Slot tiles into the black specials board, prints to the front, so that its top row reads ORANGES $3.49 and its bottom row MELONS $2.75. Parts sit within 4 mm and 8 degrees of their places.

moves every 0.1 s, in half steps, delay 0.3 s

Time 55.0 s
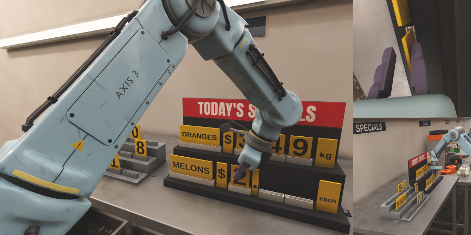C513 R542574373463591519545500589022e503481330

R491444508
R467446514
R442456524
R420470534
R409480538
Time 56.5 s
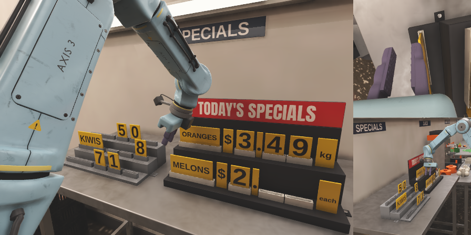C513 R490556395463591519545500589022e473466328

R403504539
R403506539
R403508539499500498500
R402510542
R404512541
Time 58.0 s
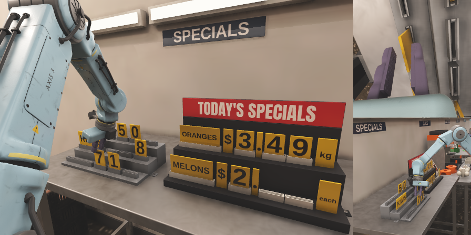C513 R427571421463591518545501589022e445476346

hold
R500500500
hold
R500500500500500500478
R497500495
R496500493
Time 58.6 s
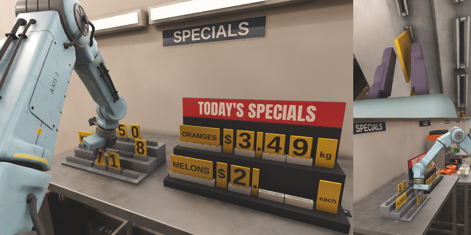C513 R427578421463591518545500589022e445478349

R497500495
R499498498
R499486498
R500470500
R500444500
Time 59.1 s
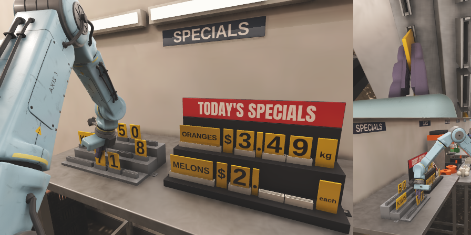C513 R426578420463591518545500589003e445478348

R500420500
R500408500
R504408500
R520426491
R540444482
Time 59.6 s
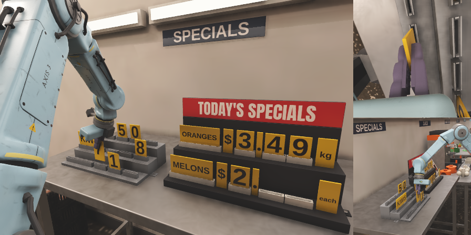C513 R426566420463591518545500589003e444473343

R567464469
R586476460
R598486454
R598492454
R598498454
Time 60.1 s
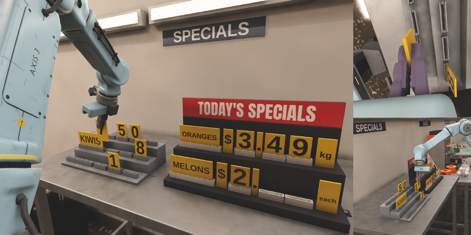C513 R432549417463591518545500589003e448466333

R600500453
R598502454
R598504454
R598504454
R600504453
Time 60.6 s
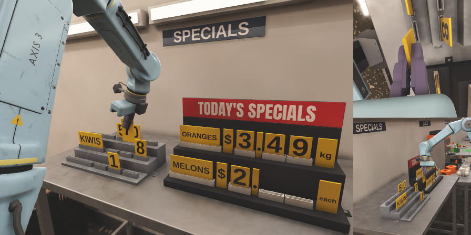C513 R458546404463591518545500589003e458462324

R598506454
R598508454
R599508455500500500500
R599508455
R599510455
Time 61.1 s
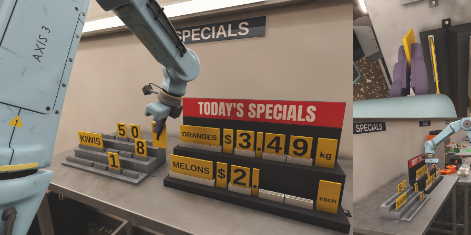C513 R488547390463591518545500589003e467461321

R596510455
R599512455
R599512455
R600514457
R600516457
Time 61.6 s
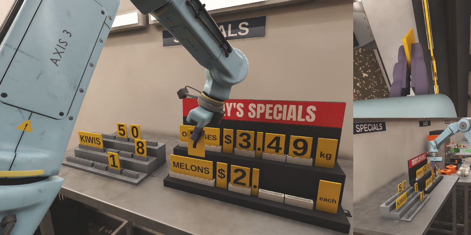C513 R515549378463591518545500589003e479464321

R599520460
R596524462
R587532471
R573540479
R545538490
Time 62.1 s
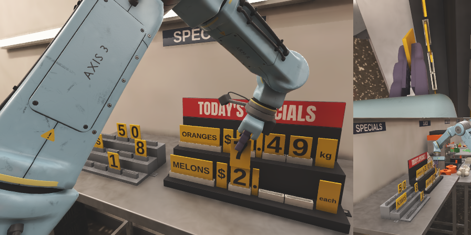C513 R539553367463591518545500589003e496472322

R521528500
R505516501
hold
hold
hold
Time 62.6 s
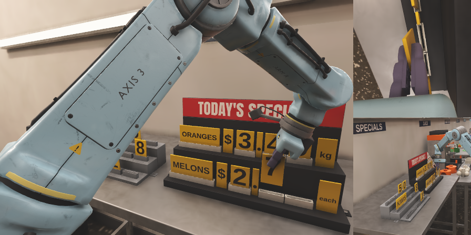C513 R558562361463591518545500589003e509481324

R504506507
R505512513
R506518515
R505520509
R502522503
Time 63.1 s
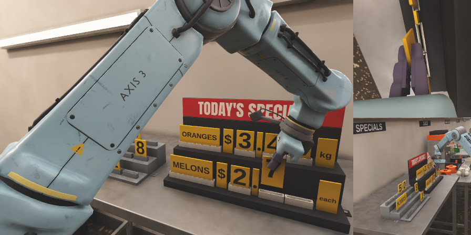C513 R558564362463591518545500589003e509482325

R501522502
R500524500
R500526500
R500522500
R500516500
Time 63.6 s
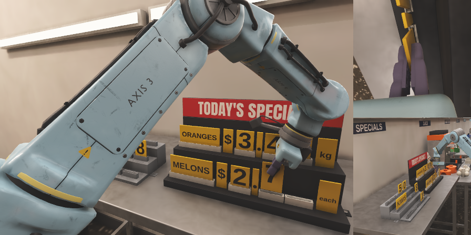C513 R559569364463591518545500589003e511485327

R500508500
hold
hold
hold
R500500500500500500516
